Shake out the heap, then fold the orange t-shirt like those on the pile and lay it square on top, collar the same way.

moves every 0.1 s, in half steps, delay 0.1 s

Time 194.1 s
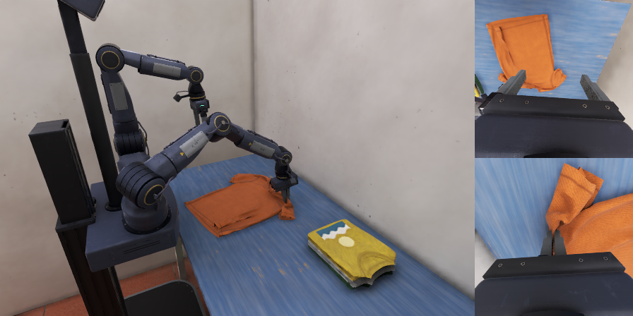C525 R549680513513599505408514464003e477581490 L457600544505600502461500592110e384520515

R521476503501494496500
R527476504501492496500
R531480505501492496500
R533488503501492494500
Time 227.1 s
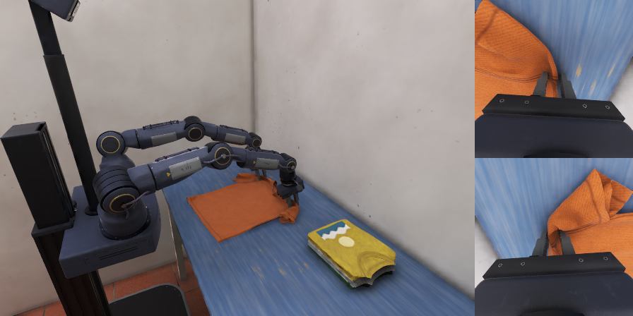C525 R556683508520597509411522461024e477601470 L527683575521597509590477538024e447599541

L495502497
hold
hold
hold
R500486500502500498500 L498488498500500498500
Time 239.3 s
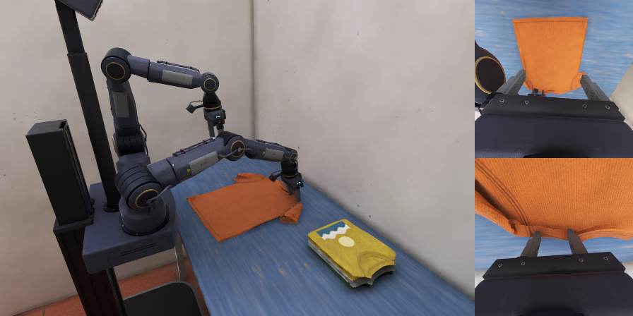C525 R562682524522597509460500592053e489598477 L476603511506600503461500592110e397525495

R502498502
hold
hold
hold
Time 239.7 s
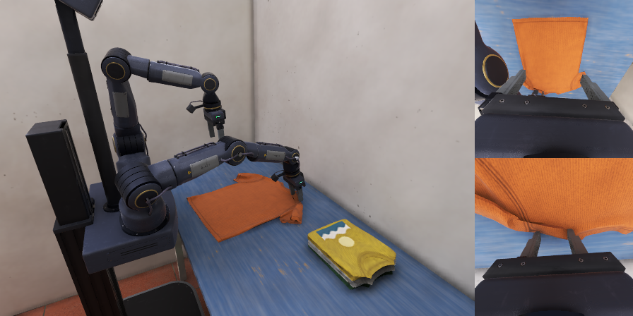C525 R563682525522597509460500592053e490599477 L476603511506600503461500592110e397525495

hold
R494484491500508502490
R489470480499516504490
R479464469497526507482
R471468460497532509500
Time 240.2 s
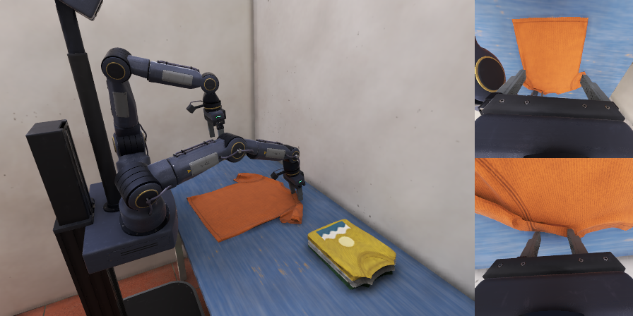C525 R562679522520598507468500595053e489591477 L476603511506600503461500592110e397525495

R464480449497536509500
R459492444499536508500
R454498439499538508500
R452498439499538508500
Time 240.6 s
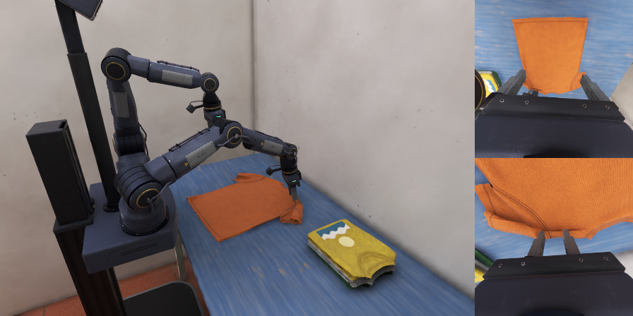C525 R555675511516599501494500600035e486577475 L476603511506600503461500592110e397525495

R457500446499538508500
R466502453499538506500
R474514462499538504500
R481526469500536502500
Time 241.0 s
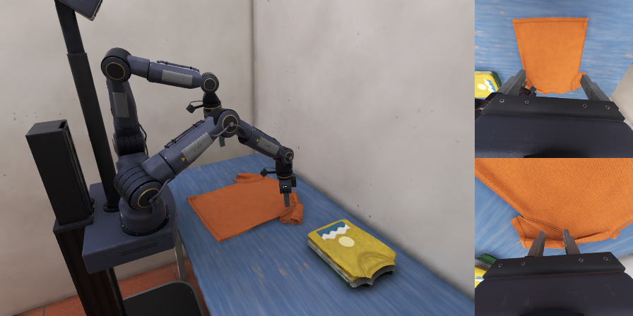C525 R547676500511599497523500597035e484571474 L476603511506600503461500592110e397525495

R487532480500530500500
R494528487500522500500
R497514494
R498504498500504500500
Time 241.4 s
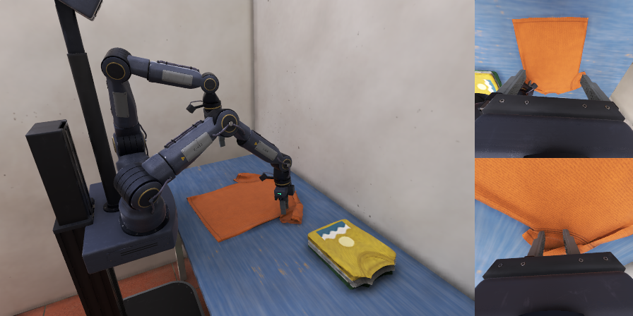C525 R545682496509599496541500591035e484573475 L476603511506600503461500592110e397525495

hold
hold
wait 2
R500498500
hold
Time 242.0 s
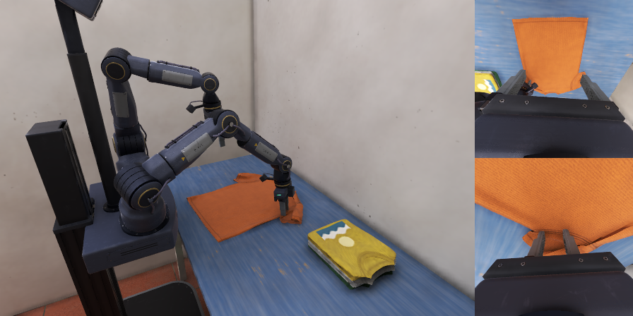C525 R544683496509599496542500591035e484573475 L476603511506600503461500592110e397525495

hold
R498498500
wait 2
R506498497
R515498492
R524498486500500498500
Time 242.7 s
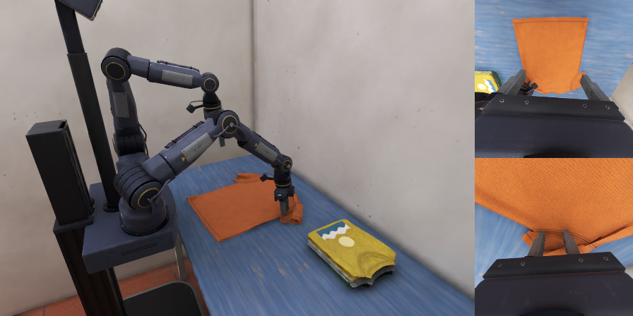C525 R546683496509599496542500591035e485574474 L476603511506600503461500592110e397525495

R532498485
R536498482
R536500482500500498500
R536500482
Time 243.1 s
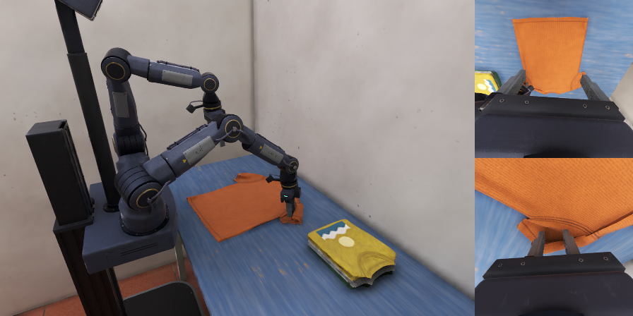C525 R553683493510599495542500591035e489578472 L476603511506600503461500592110e397525495

R534498482498500498500
R536498482
R534498484500500498500
R534498482
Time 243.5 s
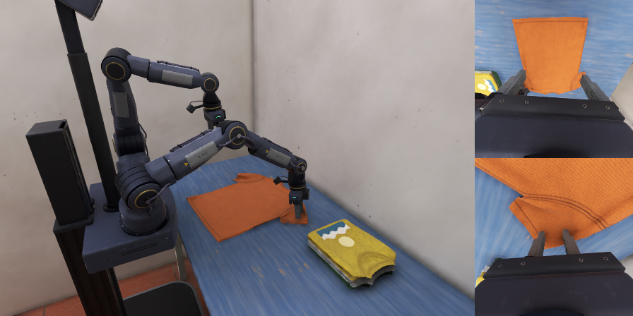C525 R561683489511599494542501591035e492584469 L476603511506600503461500592110e397525495

R534498482500500498500
R526500486
R519498491500500498500
R510496496
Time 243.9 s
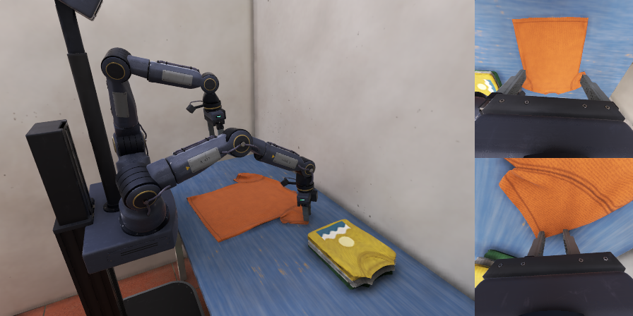C525 R568683486512599494542500591035e495588466 L476603511506600503461500592110e397525495

hold
hold
hold
R499484494500492500500
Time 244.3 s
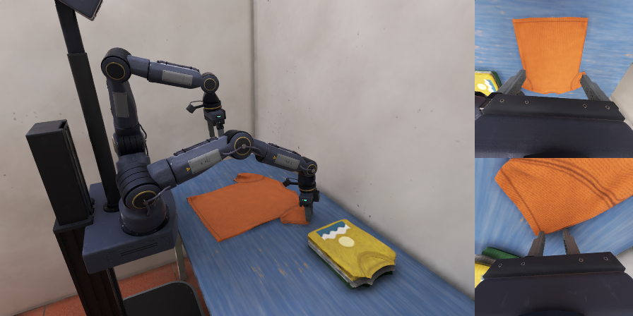C525 R569683485512599494542500591035e495589466 L476603511506600503461500592110e397525495

R500470490500486500500
R496456486500478500500
R490448485500472500500
R482444487500470502500
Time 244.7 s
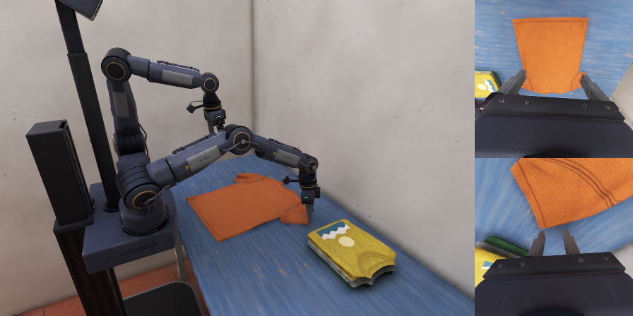C525 R568675483513599496528500596035e494580463 L476603511506600503461500592110e397525495

R470446491501470504500
R460452490501470506500
R453454487499470506500
R444456489499470506500
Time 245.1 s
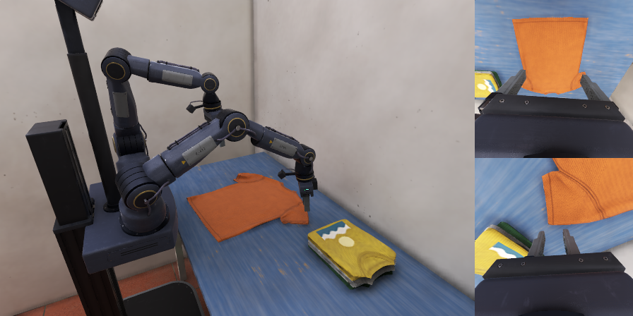C525 R561664480510600499505500600035e490566459 L476603511506600503461500592110e397525495

R438460490501470504500
R442470491501476504500
R453478495501482504500
R473490498498490502500
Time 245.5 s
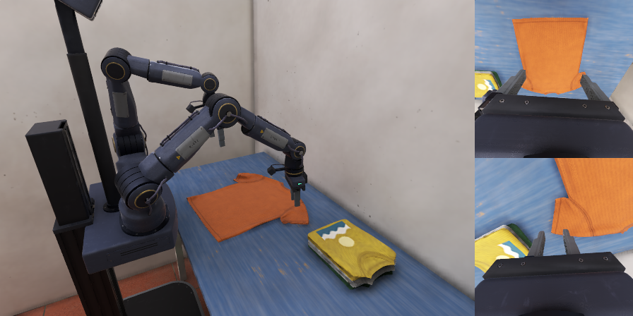C525 R549658479507600501487500599035e485555454 L476603511506600503461500592110e397525495

hold
R498498500
hold
hold
hold
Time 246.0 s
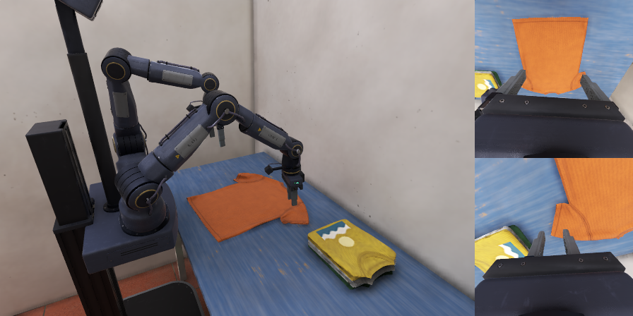C525 R548657479507600501485501599035e484554454 L476603511506600503461500592110e397525495

Le502498510
Le501492530
Le501490542
Le501490546
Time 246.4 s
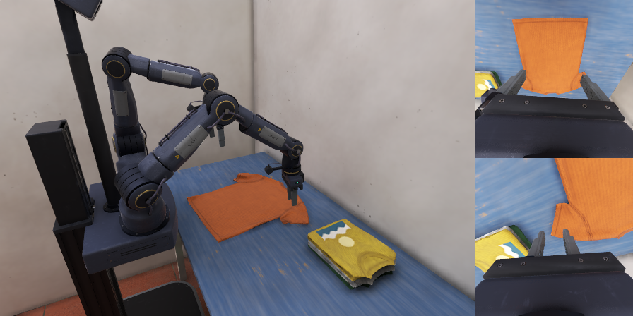C525 R548657479507600501485501599035e484554454 L476603511506600502461500592110e397523501

L498500500500500500460e503492542
R500498500500496500500 L498510488500500500460e508496527
R502500502500492502500 L500524472500498500460e512502502
R504502501500488502500 L501540453498496502500
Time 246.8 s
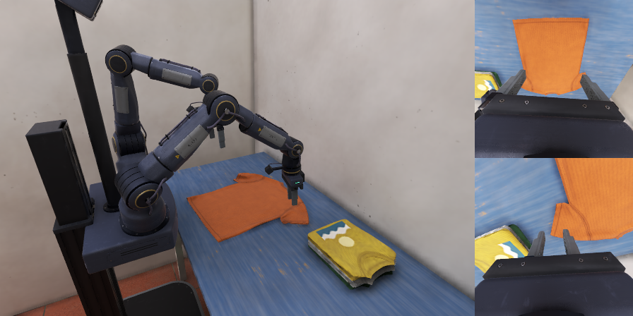C525 R549657479507600501483500598035e485555454 L476605508506600503460500592099e398522506

R504504501500484502500 L500554439499496504460
R507504503500482500500 L500562437499494504460
R507506503498482500500 L500564439496494503465
R507508503498482502500 L501564441496496503500
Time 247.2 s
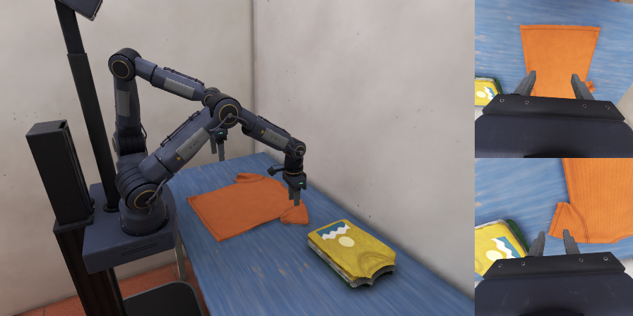C525 R550659479505600501470501595035e487557453 L477618495503600501457500590060e404526497

R505508503500482502500 L501564445498496502500
R505510503500482502500 L501568445498494502500
R505510503500482500500 L502566449496494503500
R505512503500484500500 L502568451496496503500e537536456
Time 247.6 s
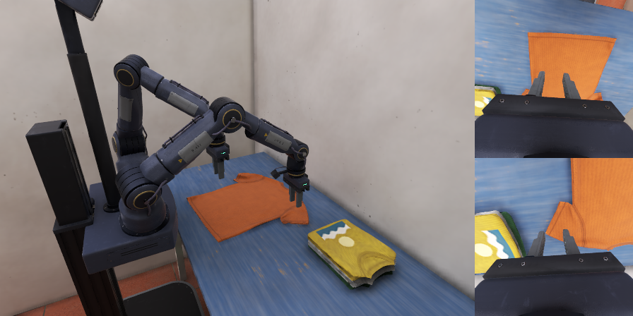C525 R552661480504600502458500591035e489560453 L477633483500600500453500588035e412532489

R505512503498488502500 L503570453498498502500
R505514503498492502500 L503570455
R503516506 L504574459
R503518504500500502500 L504576461
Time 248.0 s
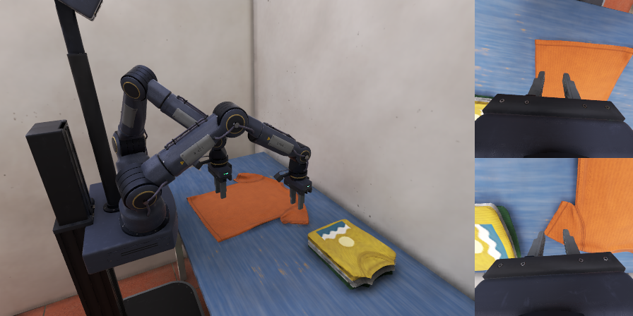C525 R553665481502600501452500588035e491564453 L479649473499600500453499588035e419540479

R503522504498500502500 L504576463500498498500
R505524503 L505576465
R503526504498500502500 L505578467500500498500
R501520504 L502564475
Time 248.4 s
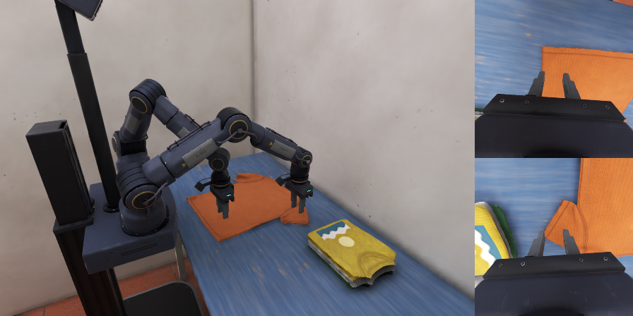C525 R555670481500600500452500588035e493569454 L480666465499600500452499588035e426551472

R498516502 L501546484
R498506502 L499524492500500498500
hold
hold
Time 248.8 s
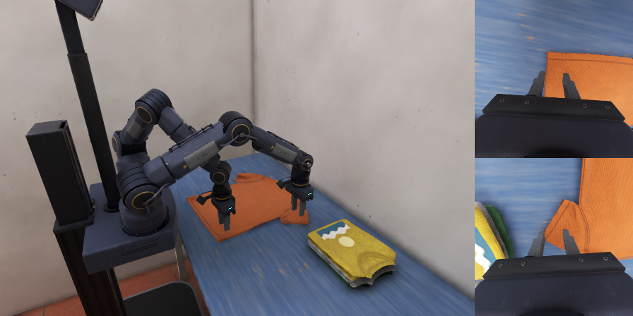C525 R555673481500600500452500588035e494571455 L481673463500600500452500588035e429555470

hold
L498498500
hold
R498500500 L498502500
R498506500 L498506500
R498514502 L498514500
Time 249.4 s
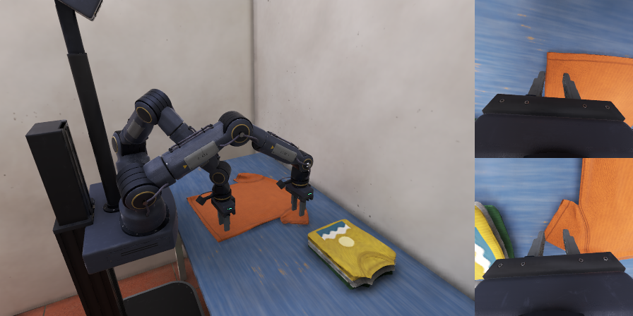C525 R555673481500600500452500588035e494572455 L481673463500600500452500588035e429556470

R499520504 L498520498
R499524506 L500526498
R499526504 L500528500
R499528504 L498528500
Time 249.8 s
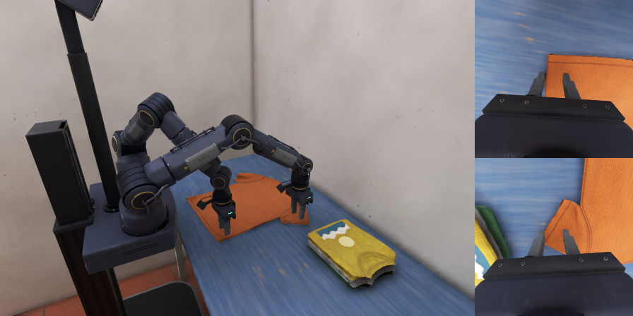C525 R555679482500600500452500588035e496575456 L481679462500600500452500588035e432559469

R499526504 L498526500
R499524504 L500524498
R499516504 L498518498e515512504
R498510502 L498510500e513506508
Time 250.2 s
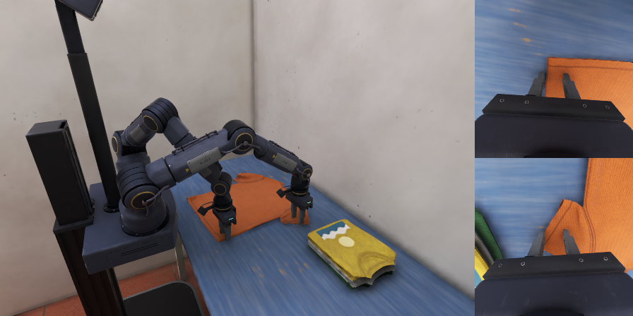C525 R555684483500600500452500588035e497579457 L481684462500600500452500588035e434563468

R498504502
L498502500
hold
hold
R493500507500500500490 L493502507500500500482
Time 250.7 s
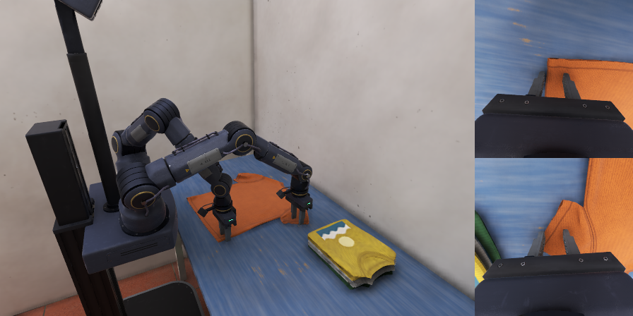C525 R555684483500600500452500588035e497580457 L481684462500600500452500588036e435563469

R490500514500500500490 L490502514
R492500511500500500490
L495502507
R496500501500500500490
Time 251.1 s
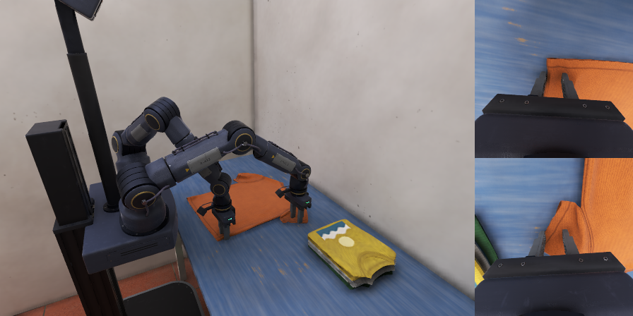C525 R555684485500600500452500588025e496580458 L480684464500600501452499588018e435562470

R496500501500500500492
hold
hold
hold
hold
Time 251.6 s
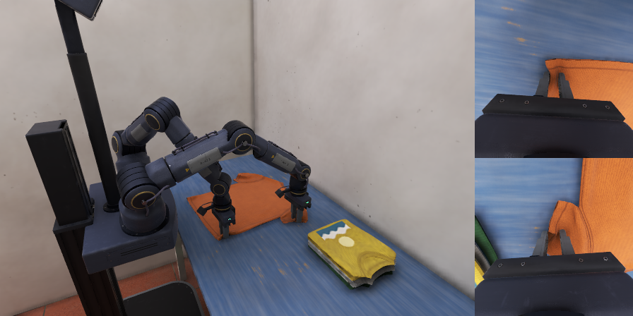C525 R555684485501600500452500588017e496580458 L480684464500600501452499588018e435562470

hold
R493500507500500500483 L493502507500500498482
R490500512e494502515 L490502514
R490500512
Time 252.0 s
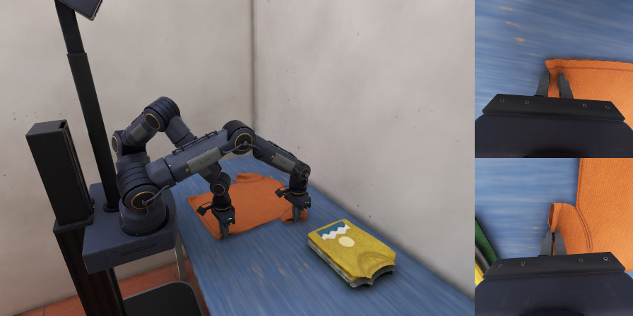C525 R554684486501600500452500588002e496579459 L479684465501600500452500588017e435561470

hold
hold
hold
L496502503
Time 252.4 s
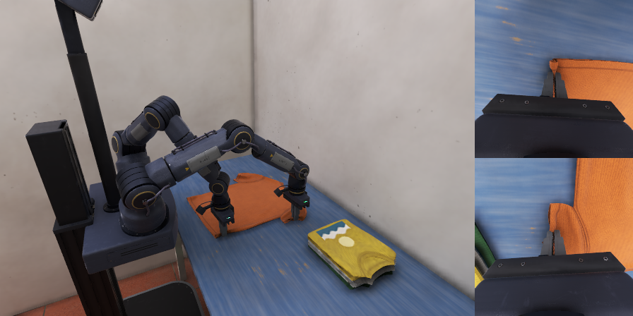C525 R554684487501600500452500588002e495579460 L479684465501600500452500588003e435561470

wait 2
R496490501498500500500 L496498503496502501500
R494478503498500498500 L496492503494502499500
R493462507495500495500 L497486505491500497500
R492452511495500493500 L495480505489500496500
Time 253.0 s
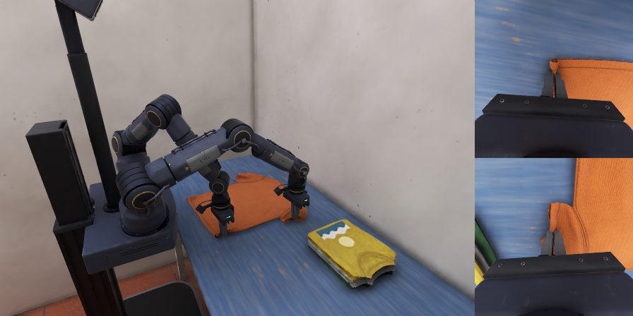C525 R553682487501600499452501588002e494576461 L479683466501600498452503588003e436559474

R490452516495500495500 L493478507489500494500
R489456518495500495500 L495480507489500494500
R485460523495500495500 L493484507487500496500
R482460529495498493500 L492484511487500496500
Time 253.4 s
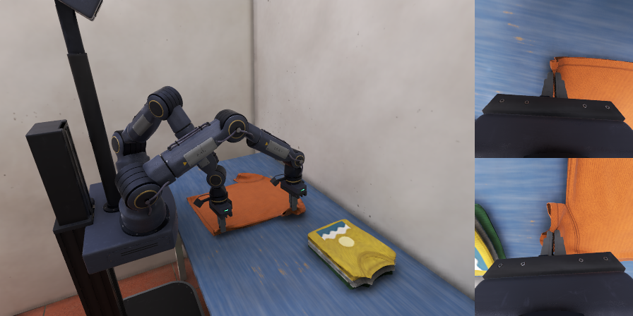C525 R551672490506600496452507588002e489569464 L478679467505599489453512587003e437553482

R479464534495500493500 L492486513489500496500
R479468534495500495500 L490488514489500498500
R477474534495500495500 L490488514489500498500
R478476540495500495500 L490488516487500496500
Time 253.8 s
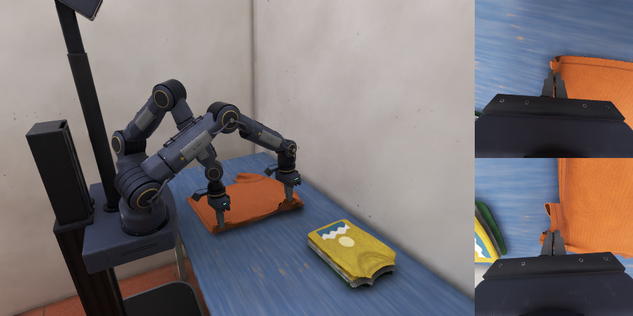C525 R548665497510599492452512587002e483564470 L477677470507598481453520586003e440549493

R476482540495500495500 L490492516489500496500
R476486540495498495500 L490494516489500496500
R474488541495498495500 L490494516489502496500
R474490543495500495500 L488494516489502496500
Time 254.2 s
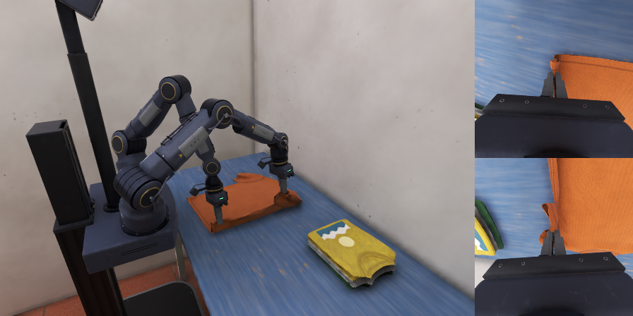C525 R543662506514598489453517586002e478563476 L475675473510596473454528584003e443547506

R474494543495500495500 L488496516489500496500
R474500543497500494500 L488498516489500498500
R476502542497498492500 L488500516489500498500
R474506543495498493500 L488500516489500496500
